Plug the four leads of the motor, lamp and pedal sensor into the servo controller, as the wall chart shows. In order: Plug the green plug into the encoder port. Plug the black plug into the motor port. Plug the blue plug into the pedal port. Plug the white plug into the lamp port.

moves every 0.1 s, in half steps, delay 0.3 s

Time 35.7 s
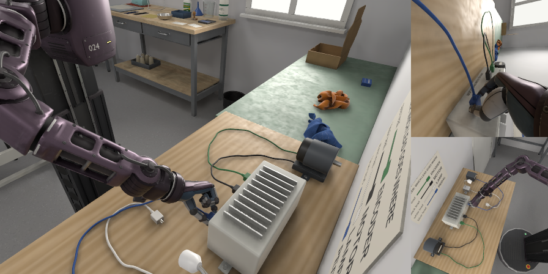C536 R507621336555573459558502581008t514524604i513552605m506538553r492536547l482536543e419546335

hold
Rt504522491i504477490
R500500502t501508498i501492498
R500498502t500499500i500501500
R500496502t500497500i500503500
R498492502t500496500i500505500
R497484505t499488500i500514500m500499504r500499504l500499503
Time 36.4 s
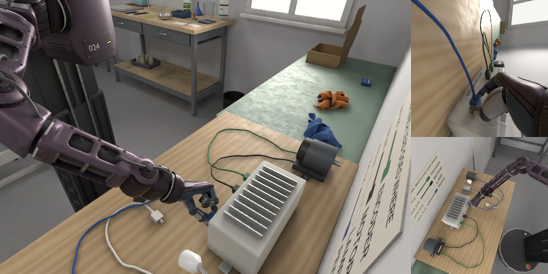C536 R507621336555573459559501581010t514523604i513553606m506538553r492536547l482536543e418546335

R487472510t499490500i500512500m500500505r500499503l501498504
R476462514t499494500i500507499m499500505r500498506l501497504
R456462518500504500500m499500505r500500503l500499503
R437470523500506500500r500500503l500500503
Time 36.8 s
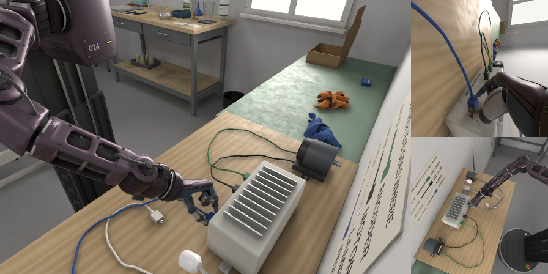C536 R506619337555573459559501581022t514515604i513563606m506537555r492535549l482535544e417545335

R417482526500508500500m500499503r500500502
R405494530502510500500r500499502e406500491
R401510530502512500500m500500501l500500501
R407522529502512498500m500500501r500500501
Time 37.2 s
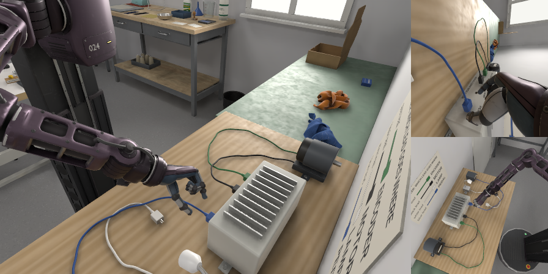C536 R496612340554572457561501579027t513512604i513566605m505537561r492535553l482533548e408540332

R424536523500508498500r500500501
R444546516500506500500
R461546512
R477538507500504500500
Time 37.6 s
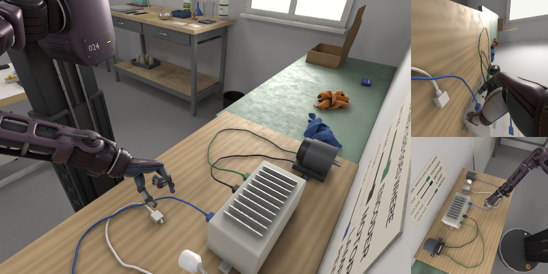C536 R476615346551573453568500573027t513512604i513566605m505537562r492534555l482533550e390542331

R487524506
R495512505
hold
hold
